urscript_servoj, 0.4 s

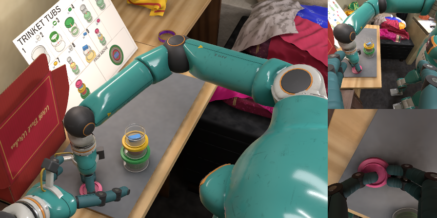R joints 86 43 -76 88 -98 81 -59, 503 -99 17, 0 1 -100, 54 -84 -1, 13, tips 0 -15 130, 12 14 130, -12 14 130. L joints 56 45 -5 111 -64 87 -120, 394 78 305, -18 -89 -43, -98 16 7, 126, tips 0 75 145, 12 -74 147, -12 -74 147. Torso joints 461. Base. Camera 80 581 1048, 22 -68 -70, -95 -32 1
servoj([1.5079, 0.7523, -1.3190, 1.5439, -1.7033, 1.4121, -1.0292]) # right
rq_move(230) # right
set_thumb([0.000, -0.015, 0.130]) # right
set_index([0.012, 0.014, 0.130]) # right
set_middle([-0.012, 0.014, 0.130]) # right
servoj([0.9790, 0.7915, -0.0944, 1.9353, -1.1188, 1.5111, -2.0983]) # left
rq_move(0) # left
set_thumb([0.000, 0.075, 0.145]) # left
set_index([0.012, -0.074, 0.147]) # left
set_middle([-0.012, -0.074, 0.147]) # left
set_torso([0.461])
set_base([0.000, 0.000, 0.0000])

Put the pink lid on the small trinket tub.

rq_move(254) # right
set_thumb([0.000, -0.009, 0.130]) # right
set_index([0.012, 0.006, 0.130]) # right
set_middle([-0.012, 0.012, 0.130]) # right
